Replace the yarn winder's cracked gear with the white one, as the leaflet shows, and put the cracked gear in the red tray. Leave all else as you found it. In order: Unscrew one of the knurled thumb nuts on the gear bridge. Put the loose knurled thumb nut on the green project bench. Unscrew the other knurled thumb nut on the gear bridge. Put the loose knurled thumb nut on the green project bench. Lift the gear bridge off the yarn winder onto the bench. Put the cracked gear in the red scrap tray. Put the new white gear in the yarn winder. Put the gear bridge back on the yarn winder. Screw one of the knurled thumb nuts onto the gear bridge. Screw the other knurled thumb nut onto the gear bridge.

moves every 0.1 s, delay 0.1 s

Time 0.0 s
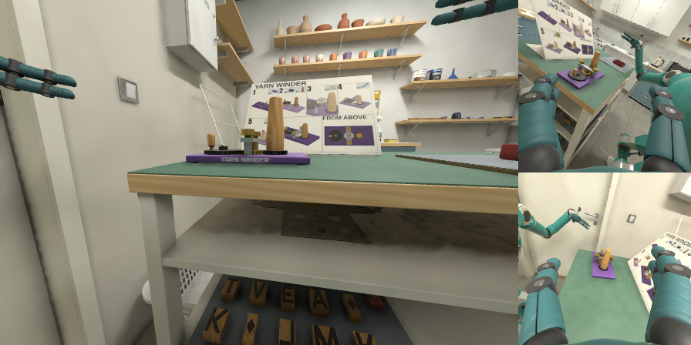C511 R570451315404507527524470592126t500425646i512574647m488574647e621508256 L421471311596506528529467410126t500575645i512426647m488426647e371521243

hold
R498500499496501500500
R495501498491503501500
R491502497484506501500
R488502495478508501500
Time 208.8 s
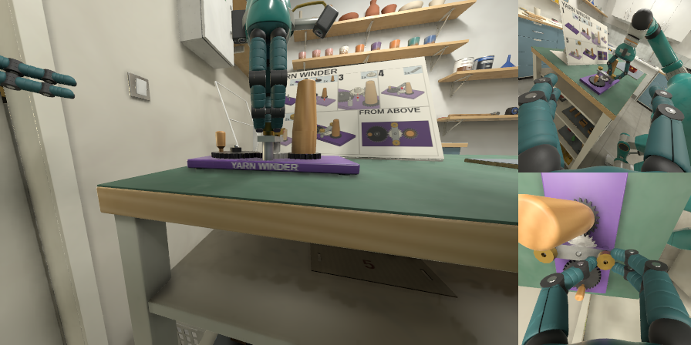C511 R499493314500600500483500401018t500481645i512517646m488517646e571426294 L421471311596506528529467410126t500575645i512426647m488426647e371521243

R500500500500510500500t500498500i500502500m500502500e499496498
R500500500500468500500t500498500
R500500500499447500500
R500500500499443500500
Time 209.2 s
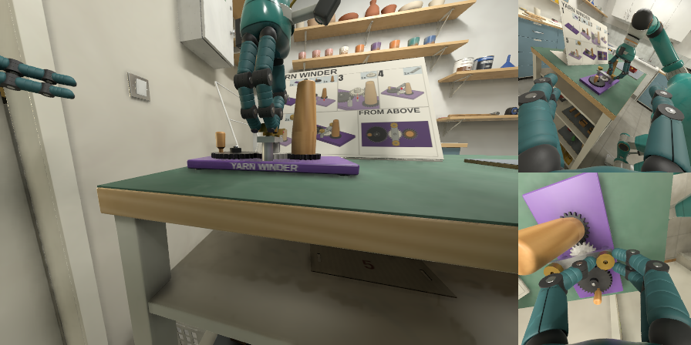C511 R500493314500600500476500403023t500479645i512519646m488519646e571426294 L421471311596506528529467410126t500575645i512426647m488426647e371521243

R500500500500443500500i500501500m500501500e502512506
R500500500500444500500
R499500500499444500500i500502500m500501500
R500500500499443500500t500503500i500497500m500497500
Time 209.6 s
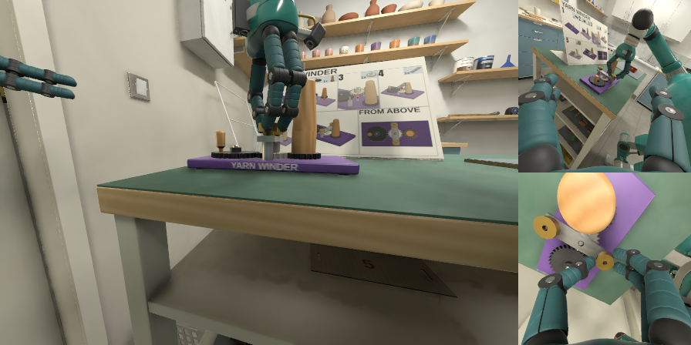C511 R499493314500600500547500412024t500478645i512519646m488520646e572430296 L421471311596506528529467410126t500575645i512426647m488426647e371521243

R500501500500444500500t500499500m500496500e501511505
R500501500500451500500t500499500i500496500
R500500499500490499500t500502500i500501500m500500499
R500500500500532500500t500507498i500498499m500497499
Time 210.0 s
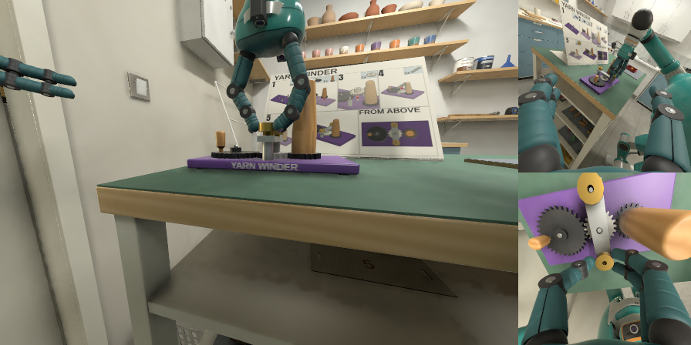C511 R500493314500600500596500472022t500478645i512517646m488517646e572436299 L421471311596506528529467410126t500575645i512426647m488426647e371521243

R500500500501552500500t500510497i500496498m500495498e499486494
R500500500501556500500t500508498i500496499m500495499
R500499500501557500500t500506498i500497499m500496499
R501499500500556501500t500507498m500495499e498487493
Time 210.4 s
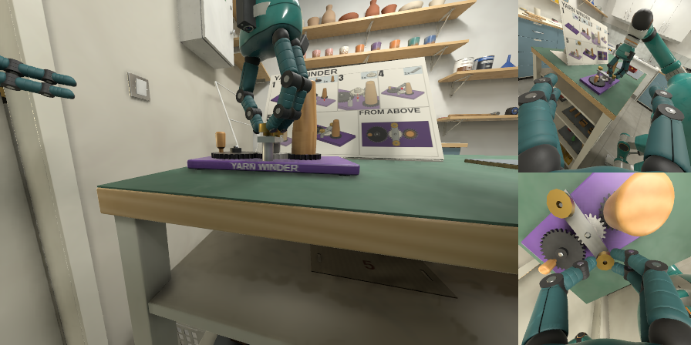C511 R499493314500600500562500421019t500481645i512516646m488517646e572432297 L421471311596506528529467410126t500575645i512426647m488426647e371521243

R500500500500557501500t500508497i500495498m500494498
R500500500501556500500t500506498i500496499m500495499
R500499500501556500500t500502500i500499500m500498500
R500499500501548500500t500499500i500501500m500501500e496487493
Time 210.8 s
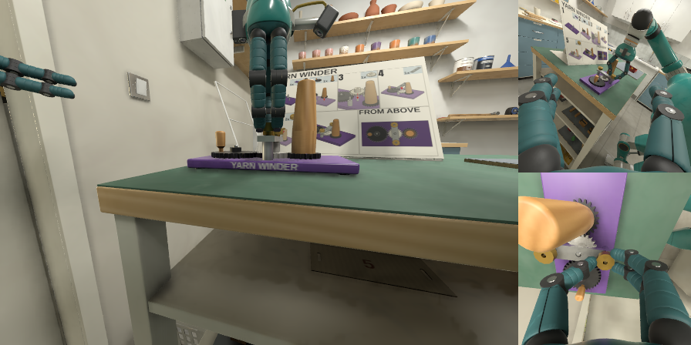C511 R499493314500600500483500401018t500481645i512516646m488517646e571426294 L421471311596506528529467410126t500575645i512426647m488426647e371521243

R500500500500511500500t500498500i500502500m500502500
R500500500499468500500
R500500501499448500500
R500500500499444500500e503512506
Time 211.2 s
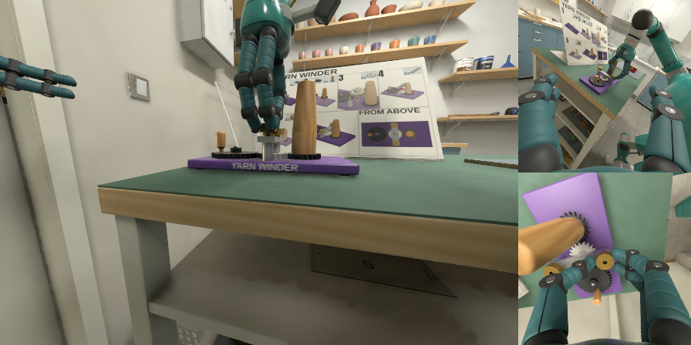C511 R499493314500600500467500406023t500478645i512518646m488519646e571425294 L421471311596506528529467410126t500575645i512426647m488426647e371521243

R500500500500444500500i500501500m500501500
R500500500500444500500i500501500
R500500500499443500500
R500501500499443500500t500504500i500497500m500496500e501512506
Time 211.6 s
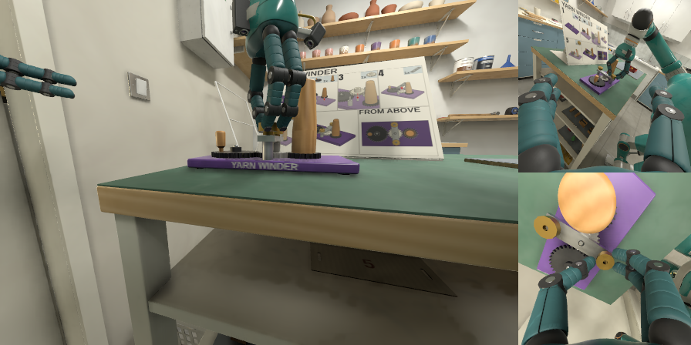C511 R500492314500600500547500412024t500478645i512519646m488520646e572431296 L421471311596506528529467410126t500575645i512426647m488426647e371521243

R499501500500444500500t500499500
R499500499500447500500t500499500i500497501m500496500
R500500499500467499500t500503499i500501500m500499499
R500500500500488500500t500508498i500497499m500497499
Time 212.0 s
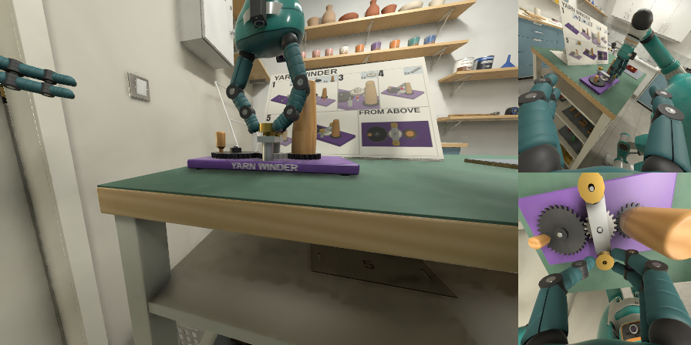C511 R499493314500600500598500481022t500478645i512517647m488517647e572437299 L421471311596506528529467410126t500575645i512426647m488426647e371521243

Rt500510497i500495498m500495498
Rt500507498i500496499
R501500500500504500500t500507498i500496499m500494498
R501500500500523500500e500491496
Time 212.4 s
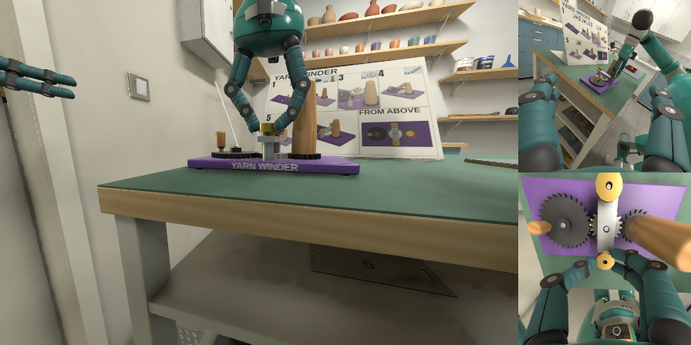C511 R499493313500600500599500485019t500481645i512516646m488517646e572437299 L421471311596506528529467410126t500575645i512426647m488426647e371521243

R501500500500544500500
R501500500501555500500t500508498
R501500501501557500500t500509497i500495498m500494498
R501500500500556500500t500510496m500493498
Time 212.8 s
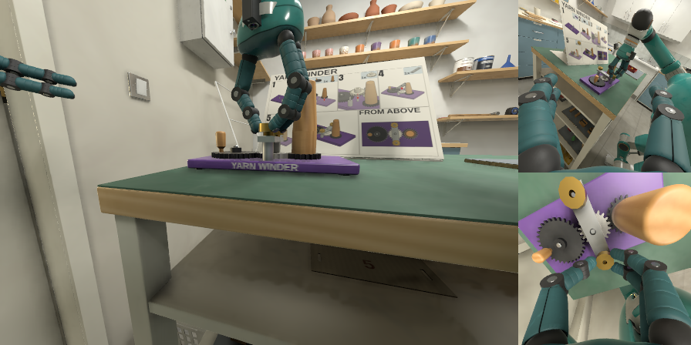C511 R499493314500600500577500436018t500480645i512516646m488516646e572433297 L421471311596506528529467410126t500575645i512426647m488426647e371521243

R501500500500557500500t500511496i500494498e497486493
R501500500501557500500
R500499500501557500500t500508497i500496498m500494498
R500499500500556500500t500502499i500499499m500498499
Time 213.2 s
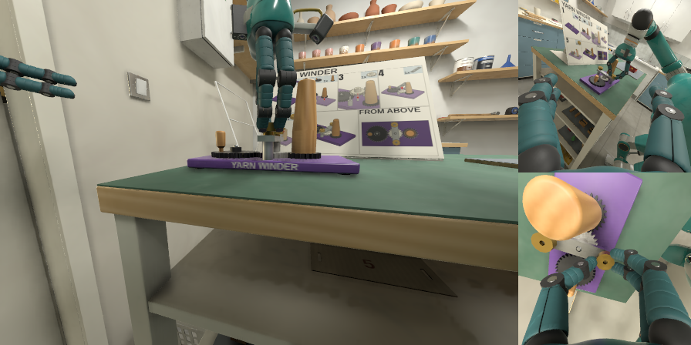C511 R499493314500600500494500400018t500481645i512516646m488516646e571426294 L421471311596506528528467410126t500575645i512426647m488426647e371521243

R500500500500549500500t500499500i500501500m500501500e497487493
R500500500500510500500t500498500i500502500m500502500
R500499500500468500500t500497500i500502500m500502500
R500500500500448500500
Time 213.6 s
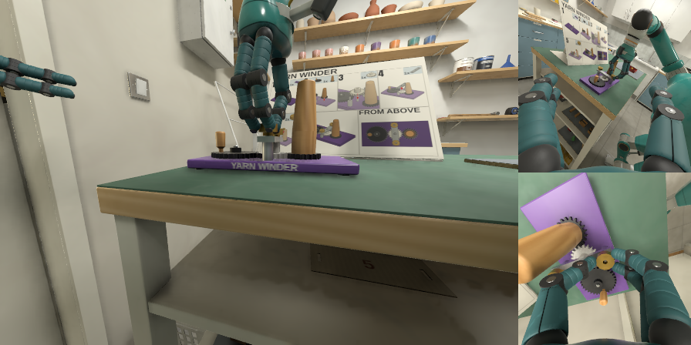C511 R499493314500600500457500410022t500479645i512518646m488518646e570425294 L421471311596506528529467410126t500575645i512426647m488426647e371521243

R500500500499444500500t500499500e503512506
R500500500499444500500t500501500i500501500m500501500
R500500500500444500500t500501500i500502500m500501500
R500500500500443500500t500500501m500502500
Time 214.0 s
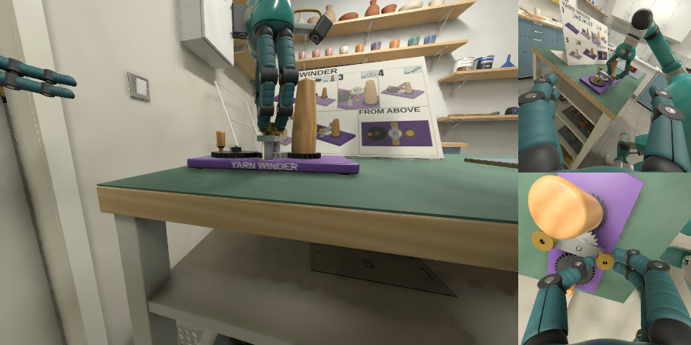C511 R499493314500600500527500404024t500478645i512519646m488520646e571429296 L421471311596506528529467410126t500575645i512426647m488426647e371521243

R500500500499443500500t500503500i500497500m500496500e501510505
R500500500499444500500t500505500i500497501
R499500500500452500500t500501500i500497501
R500501500500490500500t500501499i500501500m500501500
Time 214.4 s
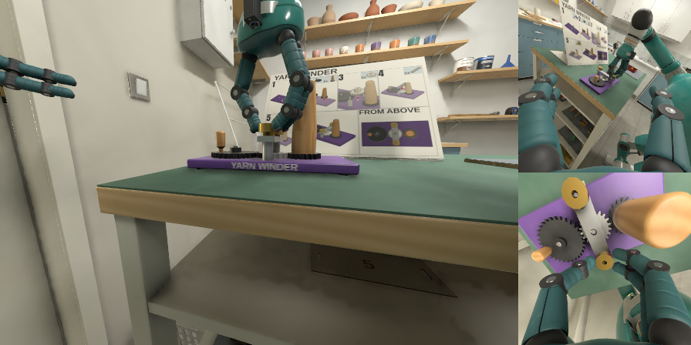C511 R499493314500600500590500456022t500479646i512518646m488518646e572434298 L421471311596506528529467410126t500575645i512426647m488426647e371521243

R500501499500531500500t500505498i500498499m500498499
R500500500501552500500t500510497i500495498m500494498e499487494
R501500500501557500500t500512496i500493497m500492497
R501500500500556500500i500494498
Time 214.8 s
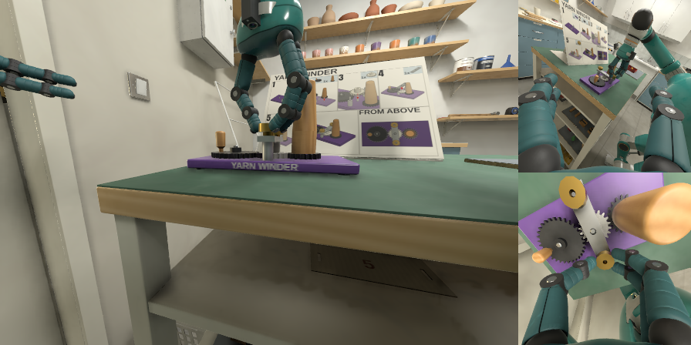C511 R499493314500600500570500428019t500481645i512517646m488517646e572432297 L421471311596506528529467410126t500575645i512426647m488426647e371521243

R501499500500556500500i500494498e498487494
R501499500501556500500m500493498
R501499500501556500500t500508498i500495499m500494499
R501499500500556500500t500503499i500498499m500498499e496485492
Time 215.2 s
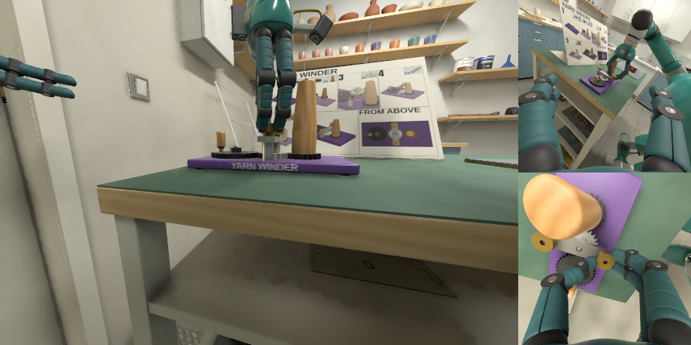C511 R499493314500600500504500400018t500481645i512516646m488517646e571428295 L421471311596506528529467410126t500575645i512426647m488426647e371521243

R501500500500549500500t500499500i500501500m500501500
R500500500500510500500t500498500i500502500m500502500
R500500500500468500500t500498500
R500500500499448500500
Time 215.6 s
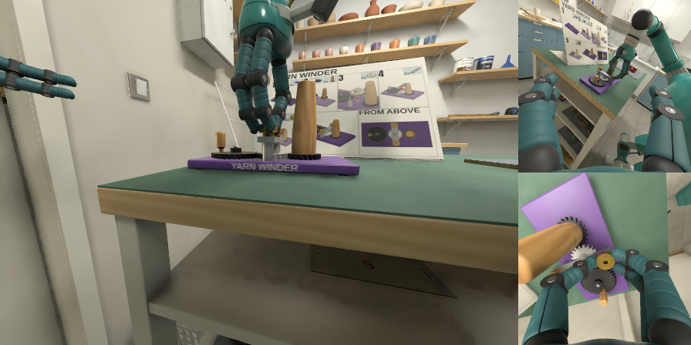C511 R499493314500600500451500413021t500480645i512518646m488519646e570424293 L421471311596506528529467410126t500575645i512426647m488426647e371521243

R500500500499444500500
R500500500500444500500e502510505
R500500500500444500500i500501500m500501500
R500500499499444500500
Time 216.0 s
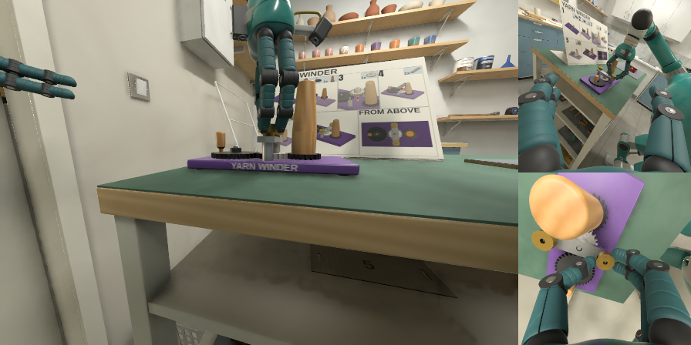C511 R499493314500600500528500404023t500479645i512519646m488519646e571430296 L421471311596506528529467410126t500575645i512426647m488426647e371521243

R500500500499443500500i500497501m500496500
R500500500500444500500
R499500500500451500500i500496500m500496500e500509504
R499500499500489500500t500504499i500499499m500499499
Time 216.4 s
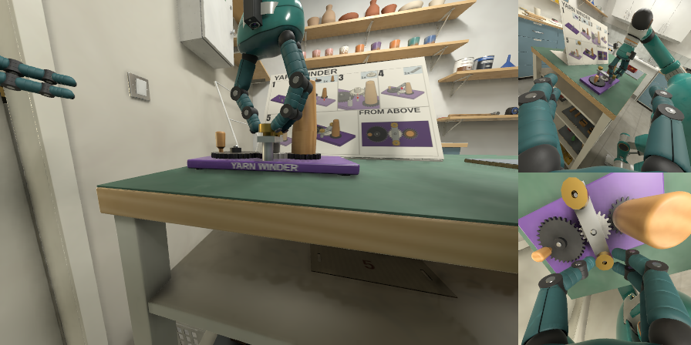C511 R500493314500600500590500456022t500478646i512517647m488517647e572435298 L421471311596506528529467410126t500575645i512426647m488426647e371521243

R500500500500532500500t500508497i500497498m500497498
R500500500500553500500t500510497i500496498m500496498e499487494
R500500500501557500500t500507498i500497499
R501499500501557500500
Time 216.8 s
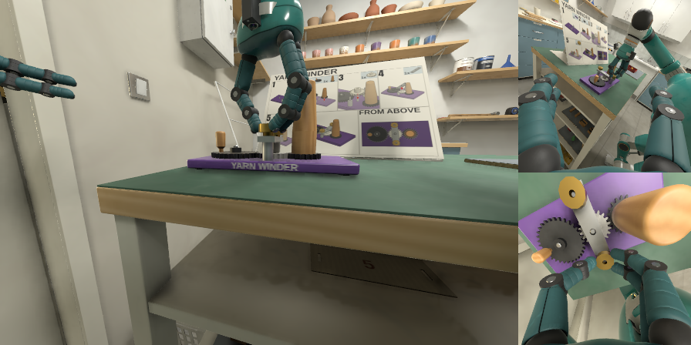C511 R499493314500600499577500436019t500480645i512516646m488516646e572433298 L421471311596506528529467410126t500575645i512426647m488426647e371521243

R501499500501557500500t500507498i500496499m500495499
R501500500500557500500t500508497i500495498m500494498e497486493
R501500500500556500500t500507498i500496499m500495499
R500500500501556500500t500502499i500499499m500499499
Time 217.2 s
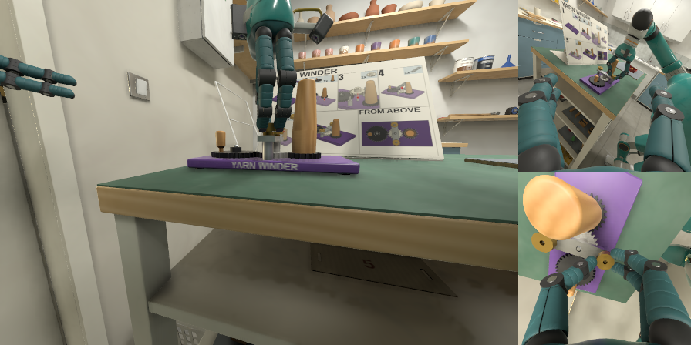C511 R499493314500600500504500400018t500481645i512516646m488517646e571428295 L421471311596506528529467410126t500575645i512426647m488426647e371521243

R500500500501549500500t500499500i500501500m500501500
R500500500500511500500t500497500i500502500m500502500
R500500500499468500500i500502500e502505503
R500500500499448500500m500501500
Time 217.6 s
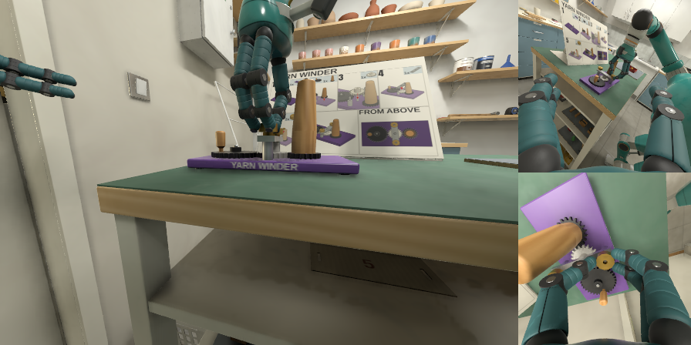C511 R499493314500600500457500410022t500479645i512518646m488518646e570425294 L421471311596506528529467410126t500575645i512426647m488426647e371521243

R500499500500444500500t500501500
R500500500500443500500t500501500i500502500m500501500
R500500500499443500500t500500501m500502500
R500501500499444500500t500499500e502511505
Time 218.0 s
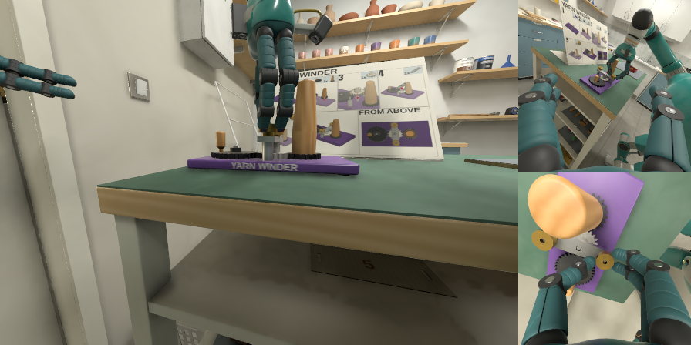C511 R499493314500600500528500404023t500478645i512519646m488519646e572430296 L421471311596506528529467410126t500575645i512426647m488426647e371521243

R500501500500444500500t500499500i500497500m500497500
R500500500500444500500i500497501
R500500500499447500500i500497500
R500500500499467500500t500501500i500501500m500501500
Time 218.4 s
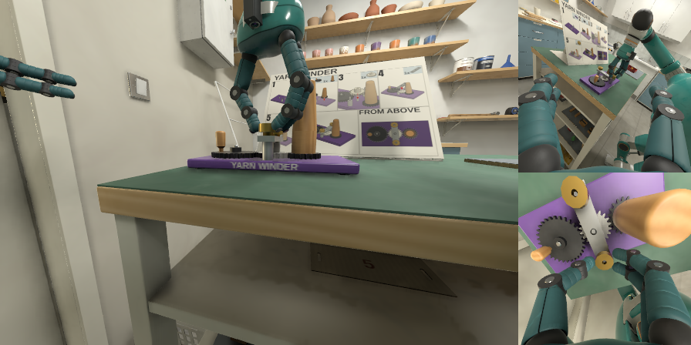C511 R500493314500600500594500465023t500477645i512518646m488518646e572436299 L421471311596506528529467410126t500575645i512426647m488426647e371521243

Rt500505499i500498499m500498500
Rt500509497i500495498m500495498
Rt500510497i500494498m500494498
R500500500500504500500t500507498i500496499
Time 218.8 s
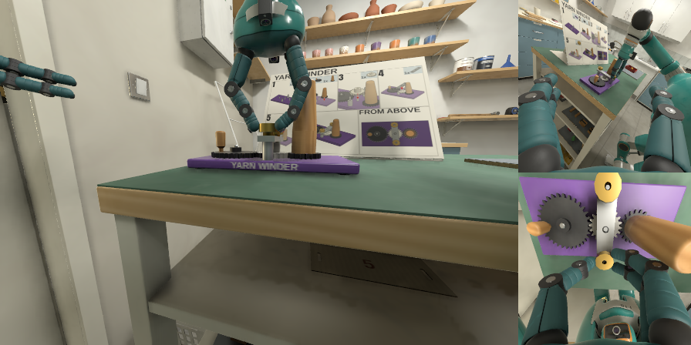C511 R499493314500600499599500485020t500479645i512516646m488517646e572437299 L421471311596506528529467410126t500575645i512426647m488426647e371521243

R500500500501523500500t500507498
R500500500501544500500e499488495
R501499500500554500500t500506498
R501500500500556500500t500507498
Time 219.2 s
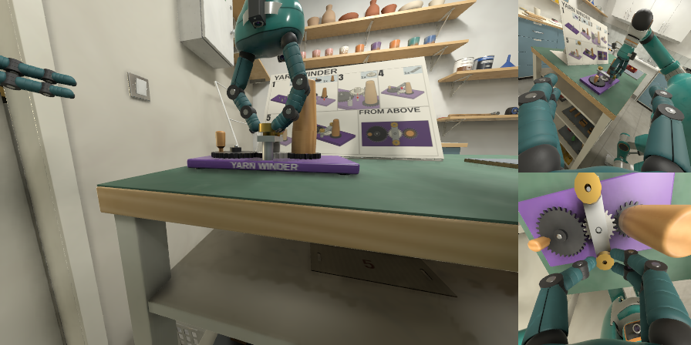C511 R499493314500600500583500444019t500480645i512516645m488517646e572434298 L421471311596506528529467410126t500575645i512426647m488426647e371521243

R500500500501556500500t500508497i500496499m500494498e498487494
R500500500501556500500t500509497i500495499m500493498
R500500500501557500500t500510497
R500499500500557500500t500507498i500496499m500495499e497485492
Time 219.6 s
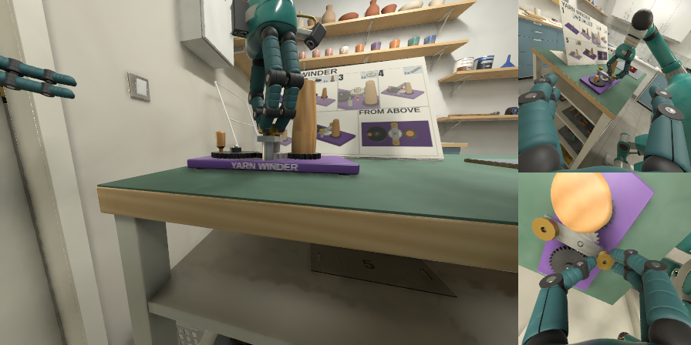C511 R499493314500600500525500403019t500480645i512516646m488517646e571430296 L421471311596506528529467410126t500575645i512426647m488426647e371521243

R500499500500557500500t500502499i500499499m500498499
R500500500501549500500t500499500i500501500m500501500
R500500500501509500500t500498500i500502500m500502500
R500500500500468500500
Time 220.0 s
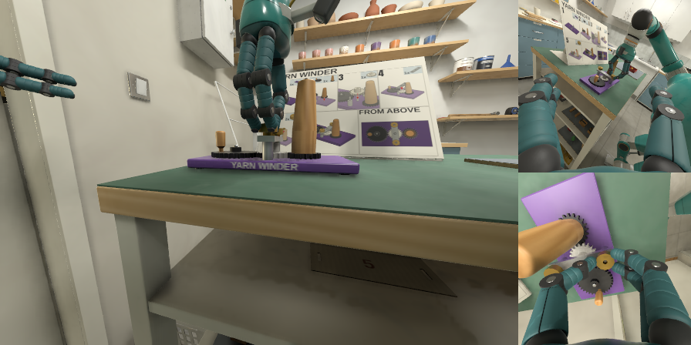C511 R499493314500600500448500415020t500480645i512516646m488518646e570424293 L421471311596506528528467410126t500575645i512426647m488426647e371521243

R500500501499448500500e502512507
R500500501499444500500
R500500500499444500500t500501500
R500501500500444500500
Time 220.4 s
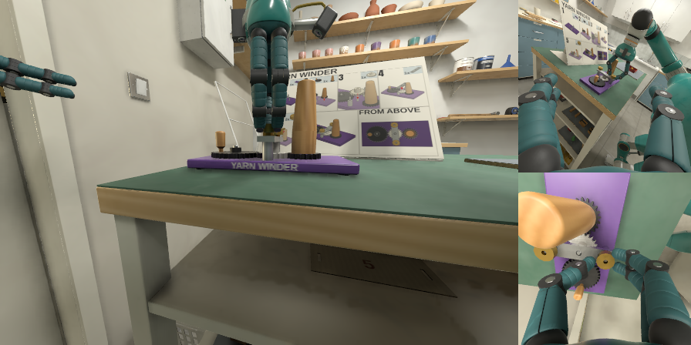C511 R499493314500600500507500400023t500478645i512518646m488519646e571428295 L421471311596506528529467410126t500575645i512426647m488426647e371521243

R500500500500443500500i500502500m500501500e502511505
R500500499499443500500t500503500i500497500m500497500
R500500499499444500500t500504500m500496500
R500500500500452500500t500499500i500499500m500499500
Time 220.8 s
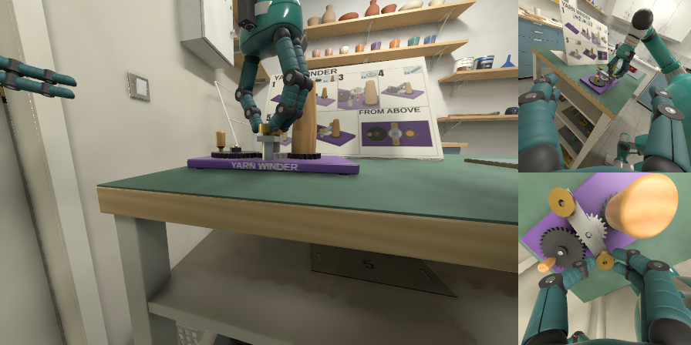C511 R499493314500600500585500447022t500479645i512518646m488518646e572435299 L421471311596506528529467410126t500575645i512426647m488426647e371521243

R500500500500490500500t500503499m500499500e500500500
R500500500500531500500t500508497i500497498m500497498
R500500500501552500500t500511496i500494498m500494498
R501500500501557500500m500494498e498486494
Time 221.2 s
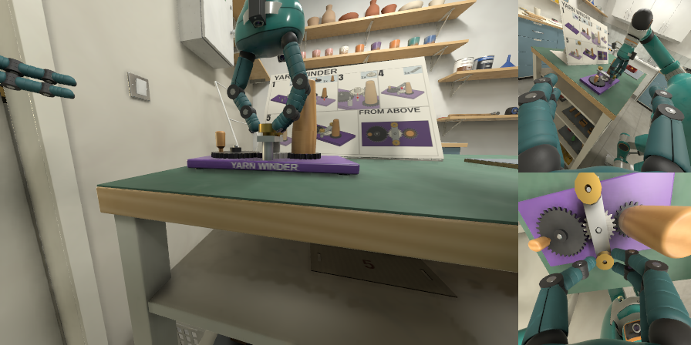C511 R499493314500600500589500454020t500480645i512517646m488517646e572435298 L421471311596506528529467410126t500575645i512426647m488426647e371521243

R501500500500556500500i500494499m500493498
R501500500500557500500
R501500500501556500500
R500500500501556500500t500506498i500497499m500496499e497485492
